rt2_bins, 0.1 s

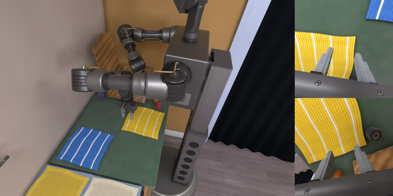R 295 -61 139, 0 0 -100, 99 -14 0, 43. L 321 116 139, 0 0 -100, 99 -15 0, 45. Base. Camera 38 839 969, 17 -74 -65, -96 -27 6

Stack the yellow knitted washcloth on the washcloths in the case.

0 122 124 123 128 129 132 154 119 124 123 130 127 132 150 128 128 128
